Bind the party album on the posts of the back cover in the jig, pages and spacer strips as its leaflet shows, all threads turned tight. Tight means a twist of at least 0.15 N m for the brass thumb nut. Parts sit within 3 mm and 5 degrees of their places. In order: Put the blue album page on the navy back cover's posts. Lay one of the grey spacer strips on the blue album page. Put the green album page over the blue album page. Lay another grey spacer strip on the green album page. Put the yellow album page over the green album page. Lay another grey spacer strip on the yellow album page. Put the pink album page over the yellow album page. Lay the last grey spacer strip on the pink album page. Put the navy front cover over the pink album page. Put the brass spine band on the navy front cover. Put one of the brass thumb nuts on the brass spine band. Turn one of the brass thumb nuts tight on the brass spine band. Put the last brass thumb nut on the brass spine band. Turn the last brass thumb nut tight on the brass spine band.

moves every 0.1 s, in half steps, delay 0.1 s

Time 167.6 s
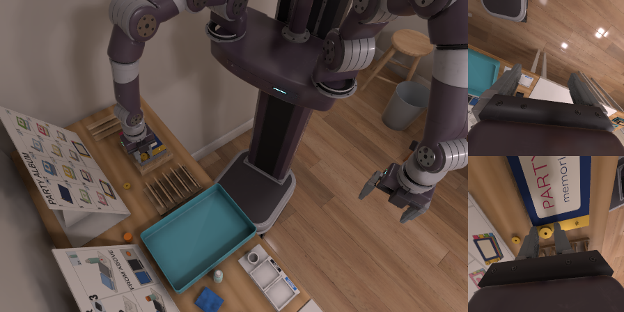C557 R440728393500600500576500565031e456605409 L606668322500600499583500444094e595560369

R500498502500384500500
R500498502500386500500
R500500502500384500500
R501500504500410500500
R501498504500452500500
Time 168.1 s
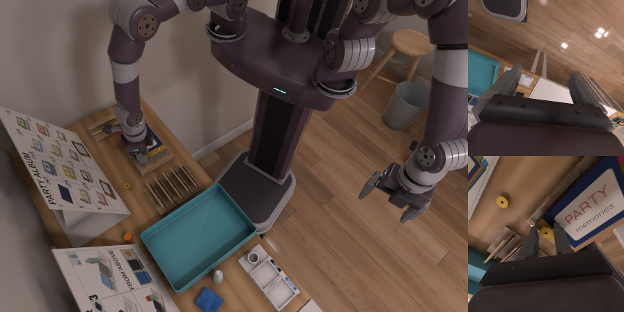C557 R439728393500600500473499596031e456605409 L606668322500600499583500444094e595560369

R500498502
hold
R500500502500502500468
R500498502
hold
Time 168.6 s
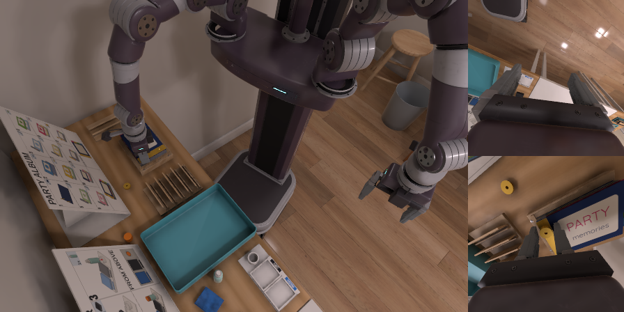C557 R439728393500600501462499593030e456605409 L606668322500600499583500444094e595560369

hold
R500498502500526500500
R500498502500570500500e493498495 Le500502498
R500498502500602500500
R500498502498614500500
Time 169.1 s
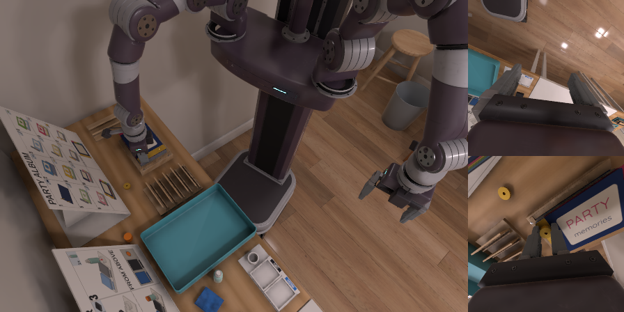C557 R440728393500600501483499599022e455605408 L606668322500600499583500444094e595560370

R500498502500616500500
R500498502500616500500
R500498502500614500500
R500498502500614500500
R500498502500616502500
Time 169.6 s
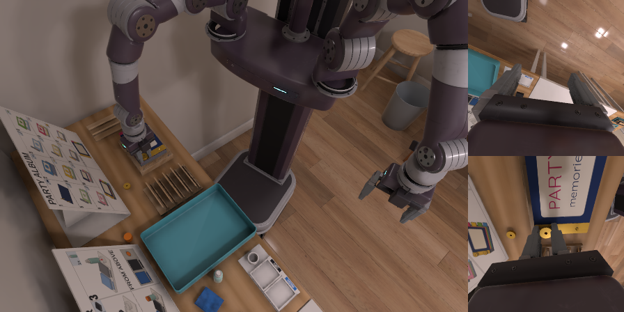C557 R439728393500600500582500557022e455605408 L606668322500600499583500444094e595560370

R501498504500616502500
R501498504500616500500
R500498502500616500500
R500498502500616500500
R500498502500614500500
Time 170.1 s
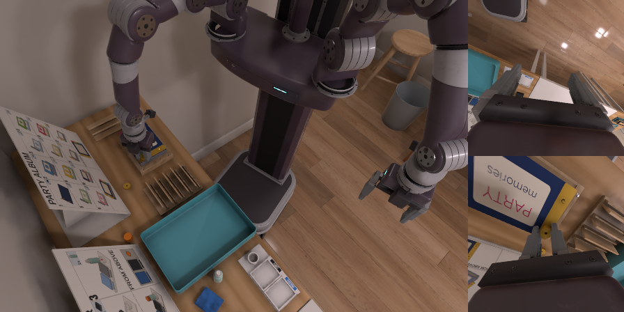C557 R439728393500600500594500467022e455605408 L606668322500600499583500444094e595560370

R501498504500616500500
R500498502500616502500
R500498502500614502500
R502498502500616500500
R500498502500616500500
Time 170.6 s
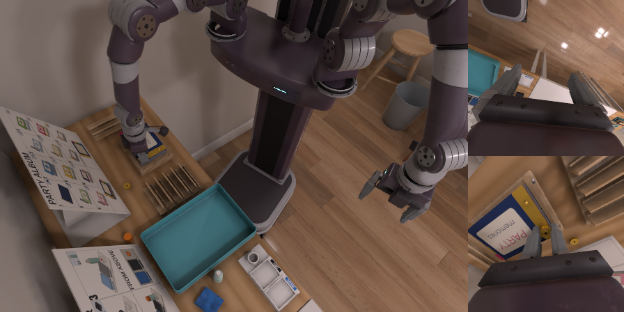C557 R439728393500600500509500400022e455605409 L606668322500600499583500444094e595560370

R501498504500616500500
R500498502500616500500
R500498502500616500500
R500498502500616500500
R500498502500616500500
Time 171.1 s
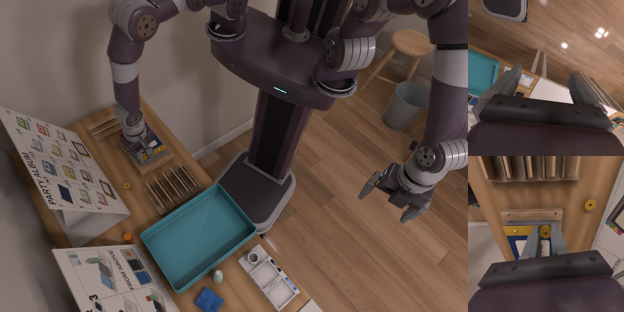C557 R439729393500600500425500433022e455605409 L606668323500600499583500444094e595560370

R500498502500616500500
R500498502500616500500
R500498502500590500500
R502498502500548500500
hold
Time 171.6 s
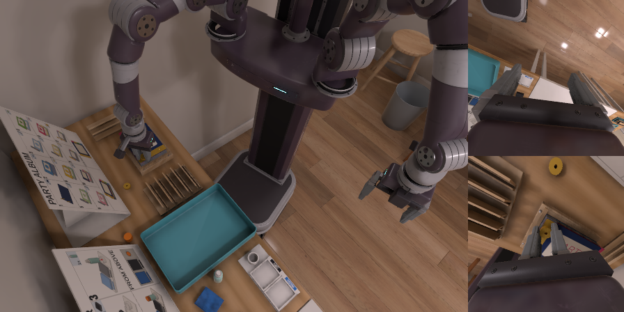C557 R439729393500600500404500529022e455606409 L606668322500600499583500444094e595560369

hold
R500498502
R500498502500500500510
R500498502500500500509
hold
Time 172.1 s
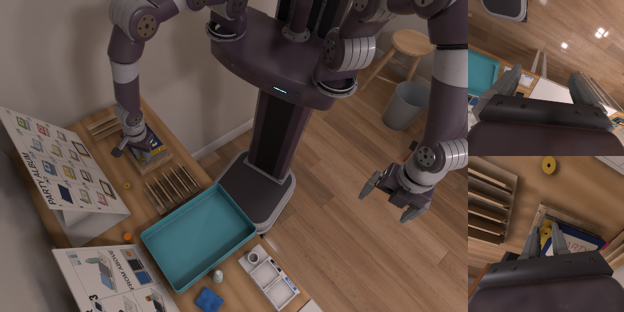C557 R440729393500600500405500531032e455606409 L606668322500600499583500444094e595560369

hold
R500498502500474500500
R500498502500430500500
R500498502500398500500
R500498502500386500500
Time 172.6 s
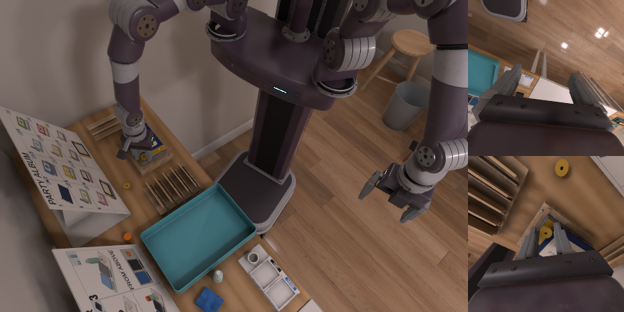C557 R440728393500600500400500500031e456605409 L606668322500600499583500444094e595560369

R500500502500384500500
R500500502500384500500
R500498502500384500500
R500498502500384500500
R501498504500384500500
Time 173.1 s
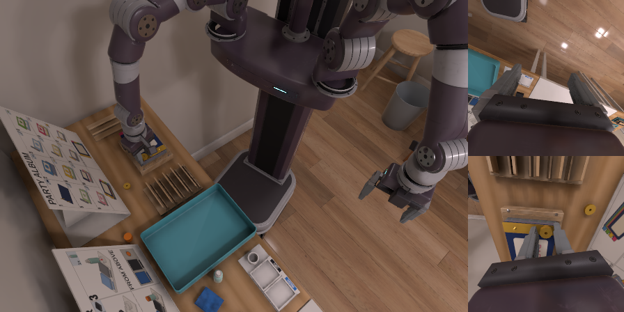C557 R439728393499600500450500414031e456605409 L606668322500600499583500444094e595560369

R500500502500384498500
R500498502500384498500
R500498502500386500500
R500498502500384500500
R500500502500386500500
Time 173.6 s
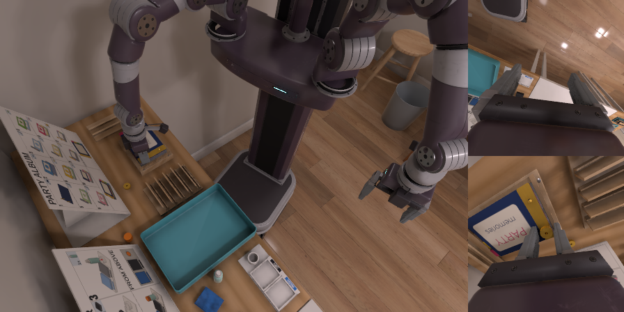C557 R440728393500600500558500419031e456605409 L606668322500600499583500444094e595560369

R500498502500386500500
R500498502500384500500
R500498502500382500500
R500498502500384500500
R500498502500384500500
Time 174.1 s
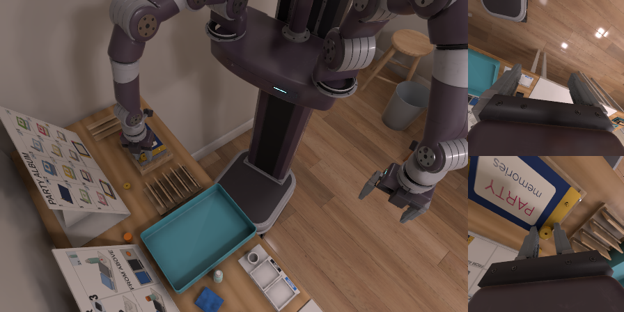C557 R440728393500600500600500499031e456606409 L606668322500600499583500444094e595560369

R500498502500386500500
R500498502500386500500
R500498502500384500500
R500500502500384500500
R500500502500384500500
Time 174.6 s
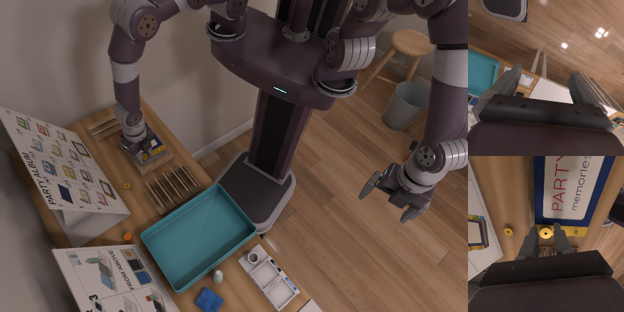C557 R439728393500600500543499590031e456606409 L606668322500600499583500444094e595560369

R500498502500384500500
R500498502500384500500
R500498502498410500500
R500498502498454500500
hold
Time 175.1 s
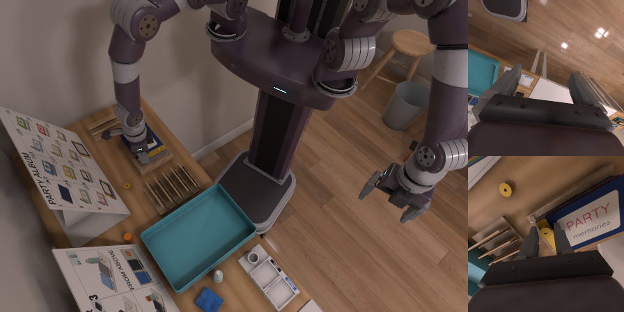C557 R439728393500600500464500593031e456606409 L606668322500600499583500444094e595560369

R500500502500500500500
R500500502500500500468
hold
hold
hold
R500498502500526500500
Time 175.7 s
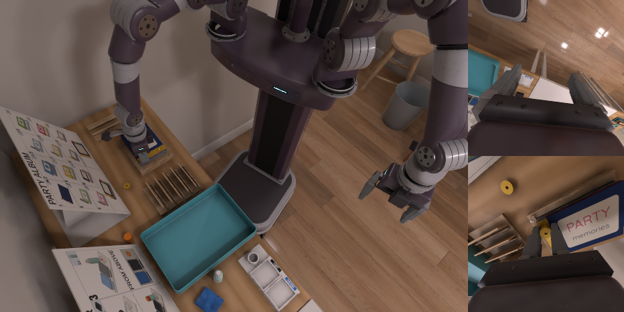C557 R439729393500600500462500592022e456606409 L606668322500600499583500444094e595560369

R500498502500570500500
R500498502500602500500
R500498502500614500500
R500498502500616500500
R500498502500616500500
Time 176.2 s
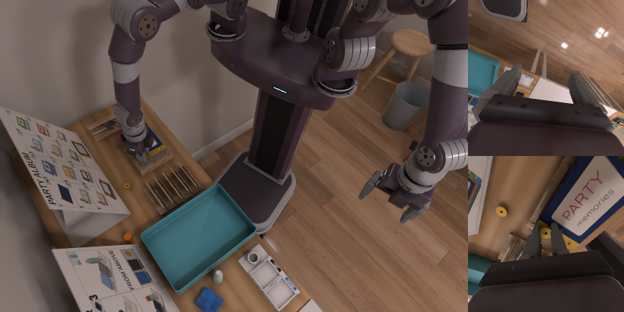C557 R439729393500600500534500594022e456606409 L606668322500600499583500444094e595560369

R500498502500616500500
R500498502500616500500
R500498502500616502500
R500498502500614502500
R500498502500614500500
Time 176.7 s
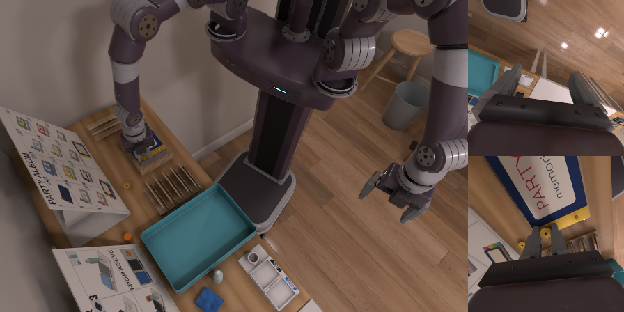C557 R439729393500600500596500528022e456606409 L606668322500600499583500444094e595560370

R500498502500616500500
R501498504500616500500
R500498502500616500500
R500498502500616502500
R500498502500616502500
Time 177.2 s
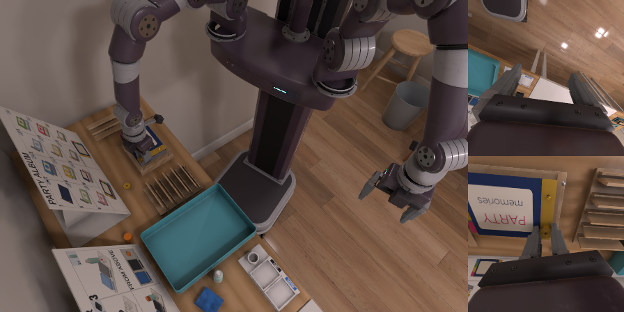C557 R439729393500600500573500432022e456606410 L606668322500600499583500444094e595560369

R500498502500616502500
R500498502500616500500
R500498502498614500500
R500498502500616502500
R500498502500616502500
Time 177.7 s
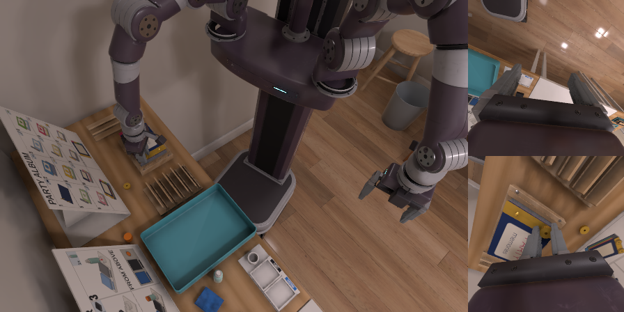C557 R439729393500600500478500402022e456606410 L606668322500600499583500444094e595560369

R500498502500614500500
R500498502500614500500
R500498502500616500500
R500498502500616502500
R500498502500614502500
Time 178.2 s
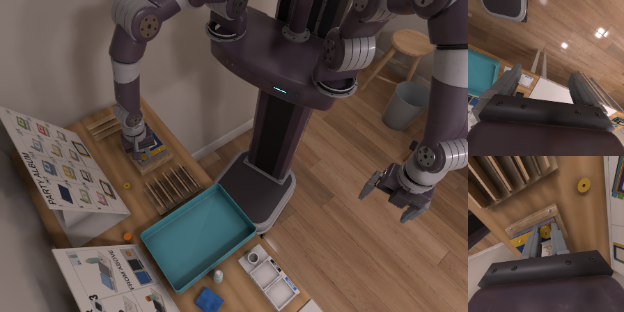C557 R439729393500600500405500470022e456606410 L606668322500600499583500444094e595560369

R500498502500590502500
R500498502500546500500
hold
hold
hold
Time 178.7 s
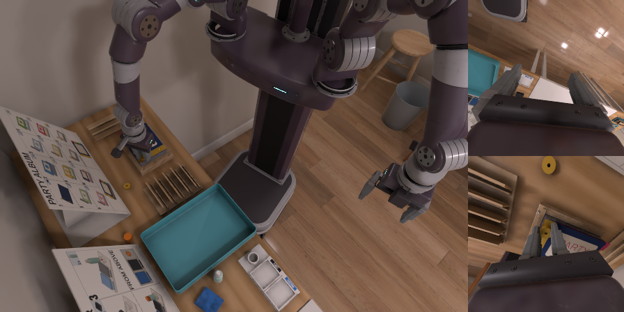C557 R439729393500600501405500531022e457606410 L606668322500600499583500444094e595560369

R500498502498500502510
hold
R502498502500500500500
hold
R500498502500474500500
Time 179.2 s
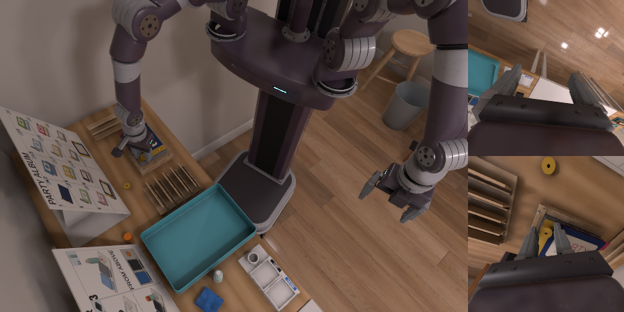C557 R440729393500600500405500531032e457606410 L606668323500600499583500444094e595560369

R498498502500430500500
R501498504500398500500
R501500504500386500500
R500500502500384500500
R500500502500384498500
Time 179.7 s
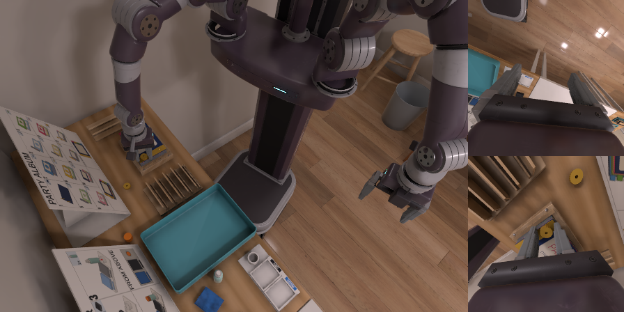C557 R439729393499600500405500469032e457606410 L606668322500600499583500444094e595560369

R500498502500384498500
R500498502500384500500
R500498502500384500500
R500498502500384500500
R500498502500384500500
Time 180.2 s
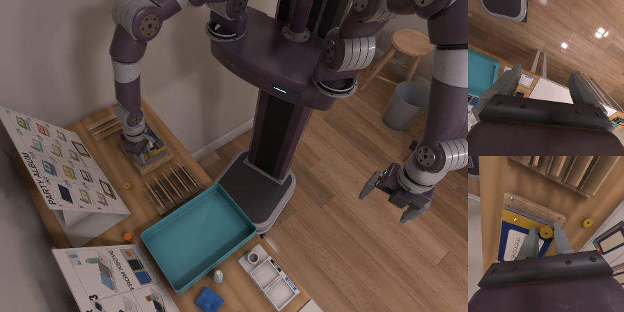C557 R439729393500600500489500401032e457606410 L606668322500600499583500444094e595560369

R500498502500384500500
R500498502500386500500
R500498502500386500500
R500500502502384500500
R500500502502384500500
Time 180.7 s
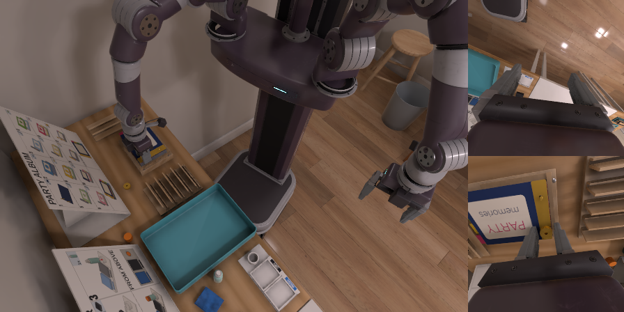C557 R439728393500600500580500440032e457606410 L606668322500600499583500444094e595560369

R500498502500384500500
R500498502500384500500
R500498502500384500500
R500498502500386500500
R500498502500384500500
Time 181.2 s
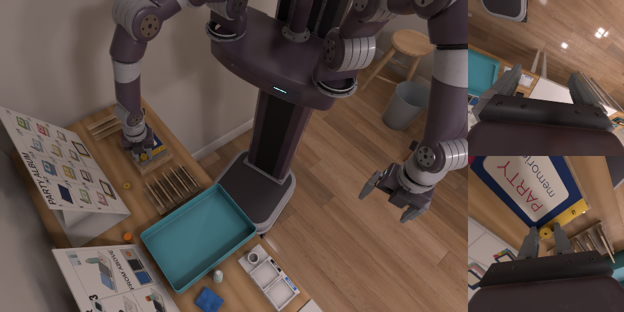C557 R439729393500600500596500529032e457606410 L606668322500600499583500444094e595560369

R500500502500384500500
R500500502500386500500
R500498502500386500500
R500498502500384500500
R500498502500384500500
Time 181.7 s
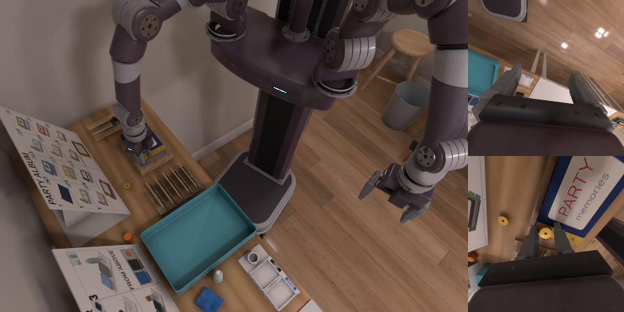C557 R439729393500600500524500597032e457606410 L606668322500600499583500444094e595560369

R500498502500410500500
R500498502500454500500
hold
hold
R500498502500500500468
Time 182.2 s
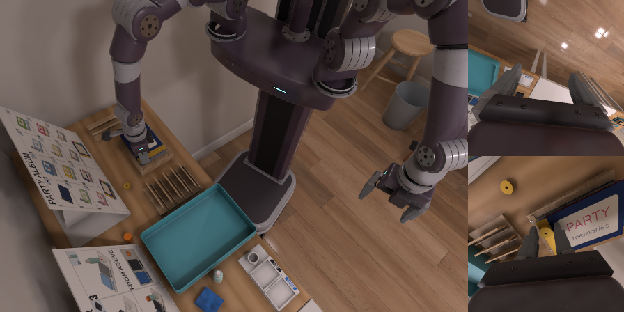C557 R439729393500600500462499593032e457606410 L606668322500600499583500444094e595560369

hold
hold
hold
R500498502500526500500
R500500502498570500500
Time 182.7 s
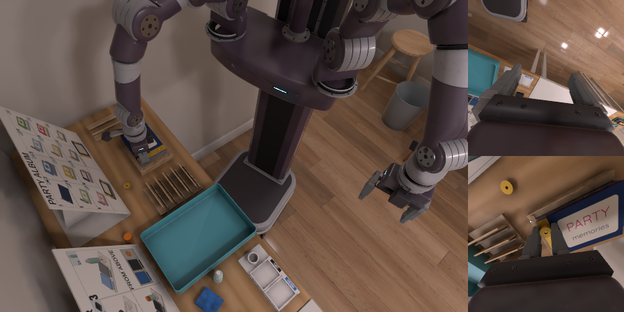C557 R439728393500600501463499593022e457606410 L606668322500600499583500444094e595560369

R500500502498602500500
R500500502500614500500
R500500502500616500500
R500498502500616500500
R501500504500616500500
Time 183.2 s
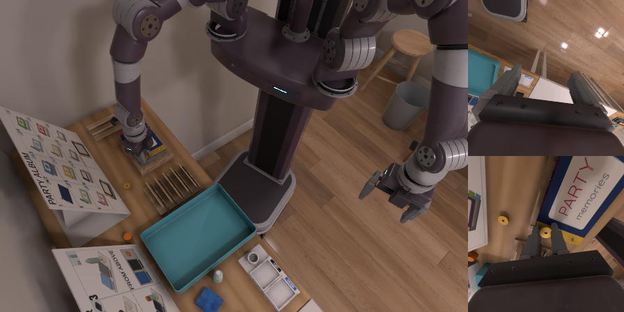C557 R439729392500600500543500590022e457606410 L606668322500600499583500444094e595560369

R501500504500616500500
R501500504500616500500
R501500504500616500500
R501500504500616500500
R501500504500616502500
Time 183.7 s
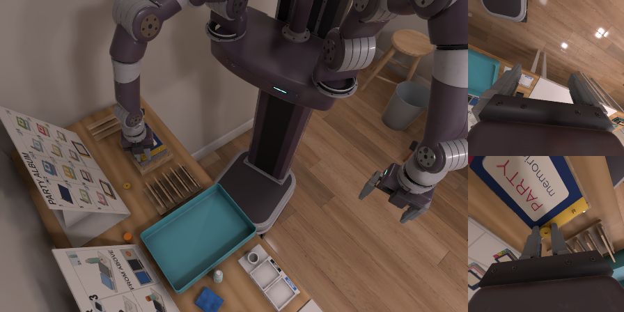C557 R439729392500600500600500508022e457606410 L606668322500600499583500444094e595560369

R502500504500614502500
R502498504500616500500
R501498504500616500500
R501500504500616500500
R502498504500614500500
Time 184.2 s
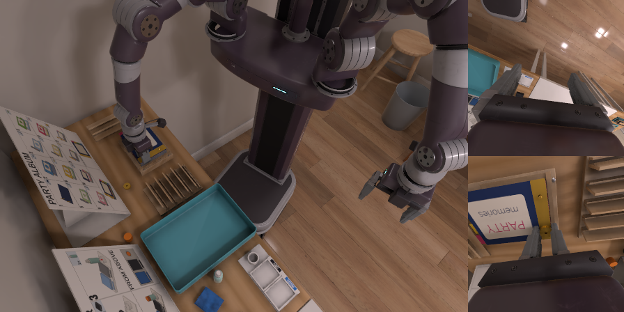C557 R439729393500600500557500418022e457606410 L606668322500600499583500444094e595560370

R502498504500616500500
R502500502500616500500
R502500502500616500500
R502498502500614502500
R502498502500616500500
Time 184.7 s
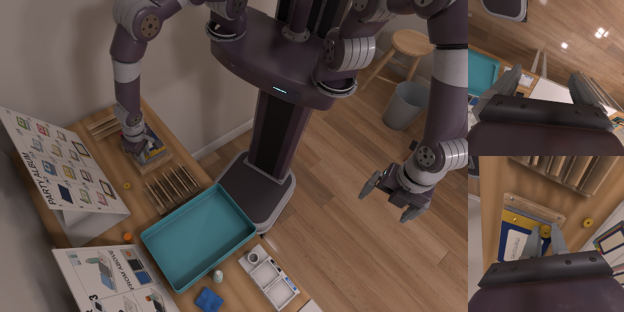C557 R439729393500600500459500409022e457607410 L606668323500600499583500444094e595560370

R500498502500616500500
R500498502500616500500
R500498502500616502500
R500498502500616502500
R500498502500592500500e495498495 Le500502498
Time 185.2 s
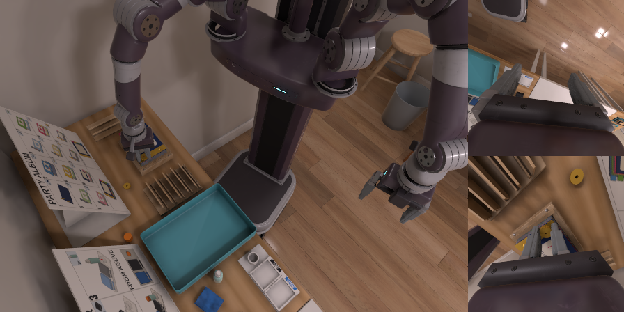C557 R440729393500600501400500500022e457607411 L606668323500600499583500444094e595560370

R500498502500546500500
hold
hold
hold
R500498502500500502510
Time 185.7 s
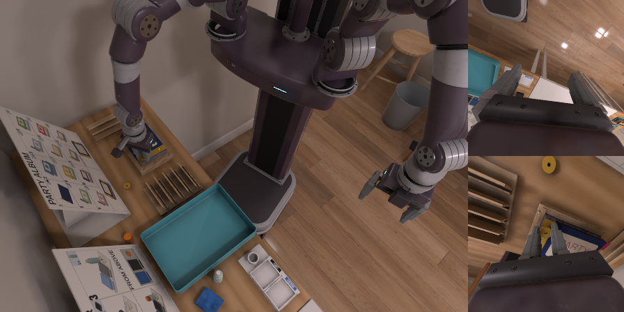C557 R440729393500600501405500531022e457606410 L606668323500600500583500444094e595560370

R500498502500500502509
hold
hold
R500500502498476500500
R500500502500430498500
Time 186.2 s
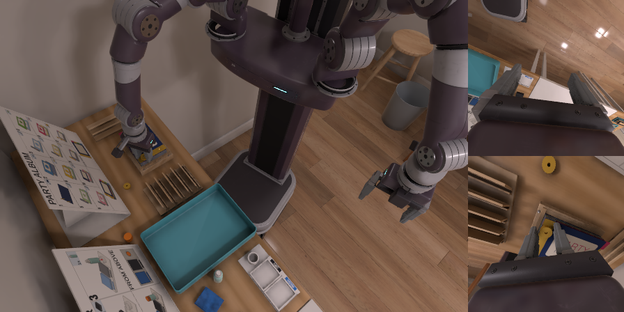C557 R440729393499600501404499529031e457606410 L606668322500600499583500444094e595560370

R500498502500398498500
R500498502500386500500
R500498502500384500500
R500498502500382500500
R500498502500384500500
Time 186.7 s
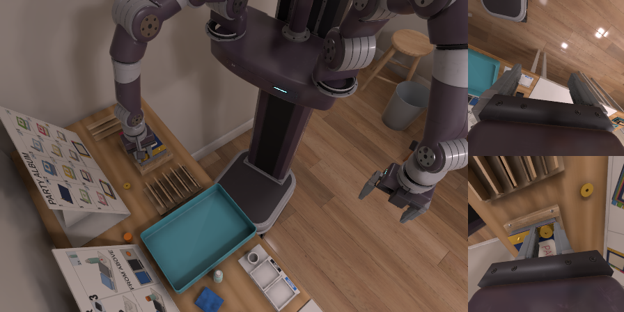C557 R440729393500600501419500441031e457606410 L606668322500600499583500444094e595560370

R500500502500384500500
R500500502500386498500
R500498502500386498500
R500498502500386500500
R500498502500384500500
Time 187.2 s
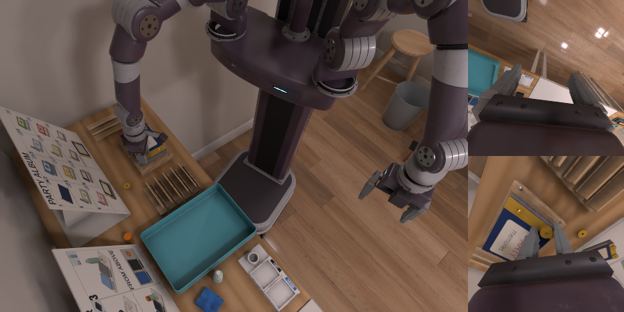C557 R439729393500600500509500400031e457606410 L606668322500600499583500444094e595560370

R500498502500384500500
R500498502500384500500
R500500502500384500500
R500500502500384500500
R500498502500384500500
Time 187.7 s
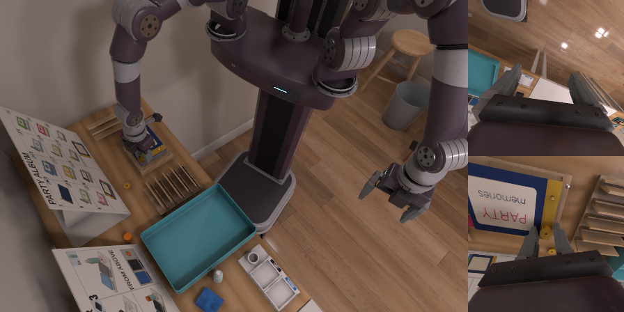C557 R440729393500600500591500458031e457606410 L606668322500600499583500444094e595560370

R500498502500384500500
R500498502500384500500
R500498502500384500500
R500498502500386500500
R500500502500384500500
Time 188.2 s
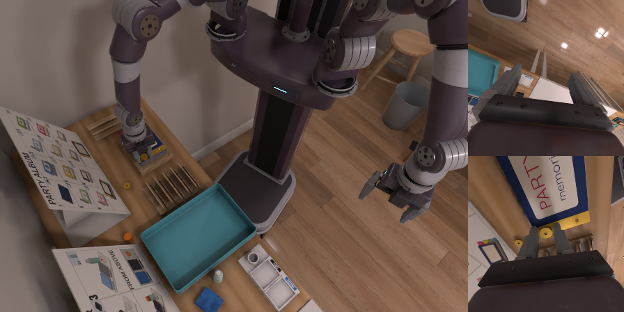C557 R440729393500600500582500557031e457606410 L606668322500600499583500444094e595560370

R500500502500384500500
R500498502500384500500
R500498502500384500500
R500498502500384500500
R500498502500410500500
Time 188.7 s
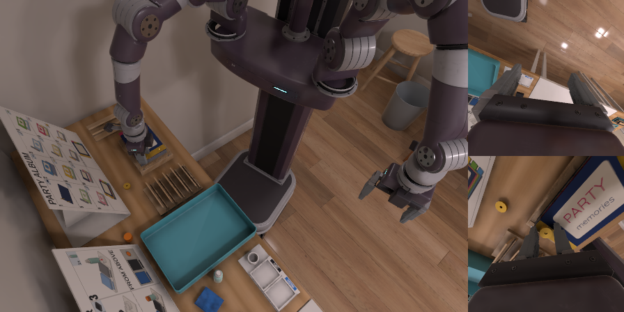C557 R439729393500600501482499598031e457606410 L606668322500600499583500444094e595560370

R500498502500454500500
hold
hold
R500500502498502500468
hold
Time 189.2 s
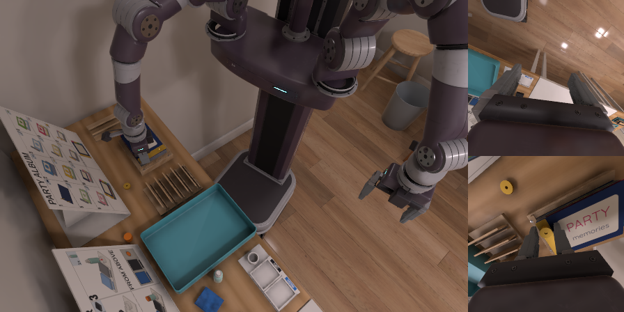C557 R439729393500600500462500593023e457606410 L606668322500600499583500444094e595560370

R500498502500500500500
hold
R500498502500524500500
R500498502500570500500
R500498502500602500500
R500498502500614500500
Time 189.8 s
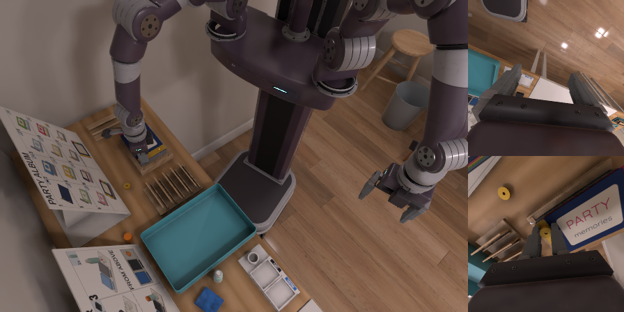C557 R439729393500600500493500600022e457606410 L606668322500600499583500444094e595560370

R500498502500616500500
R500498502500616500500
R500498502500616502500
R500498502500616502500
R500498502500616500500
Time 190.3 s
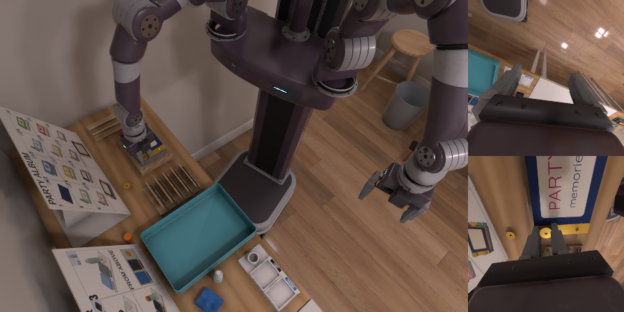C557 R439729393500600500576500565022e457606410 L606668323500600499583500444094e595560370

R500498502500616500500
R500498502500616500500
R500498502500614502500
R500498502500616502500
R500498502500616502500e495498495 Le500502498
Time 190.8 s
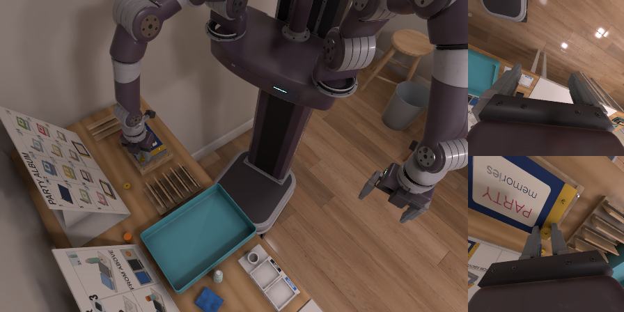C557 R439729393500600501591500458022e457607410 L606668322500600499583500444094e595560370

R500498502498616500500
R500500502498616500500
R500498502500616500500
R500498502500616500500
R500498502500616502500
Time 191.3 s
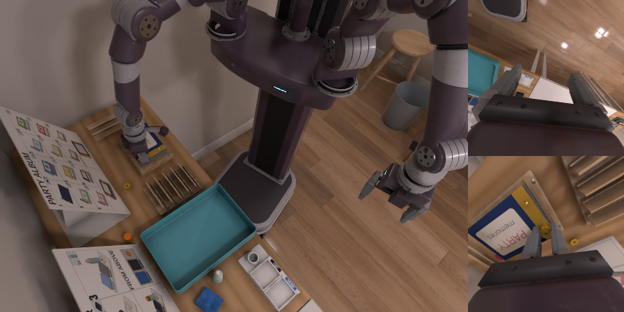C557 R439729393500600500520500402022e456606410 L606668322500600499583500444094e595560370

R500498502500616502500
R502498502500616500500
R502498502500618500500
R501498504500618500500
R501500504500616500500
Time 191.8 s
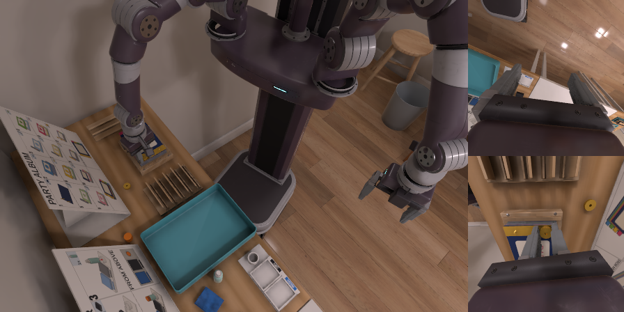C557 R439729392500600501425500434023e457606410 L606668322500600499583500444094e595560370

R501500504500618500500
R502500504500616500500
R502498504500592500500
R502498502500548500500
hold
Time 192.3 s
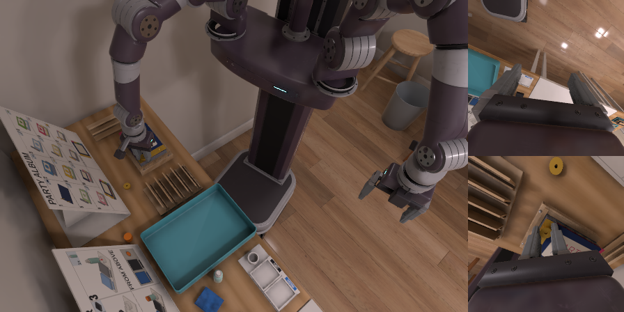C557 R439729393500600500403500524023e457607410 L606668323500600499583500444094e595560370

R502498502
hold
R502498502500502500510
hold
R500498502
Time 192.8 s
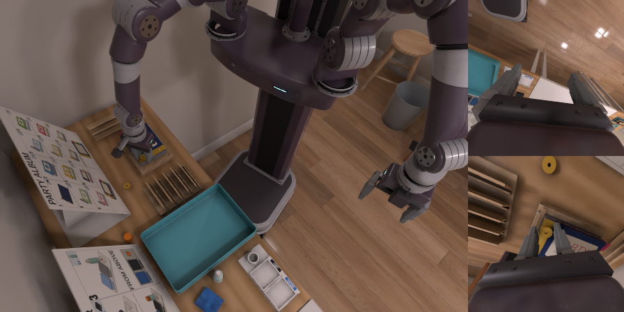C557 R440729393500600501405500531032e457607410 L606668323500600499583500444094e595560370

hold
R498500502500476500500
R500500502500434500500
R500498502498402500500
R500498502500392500500
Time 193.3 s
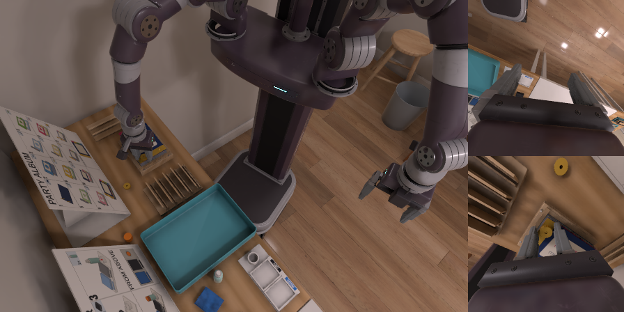C557 R440729393500600501400500501032e457607410 L606668323500600499583500444094e595560370

R500498502500390500500
R500500500500390500500
R500498502500390498500
R500498502500390498500
R500500502500390500500
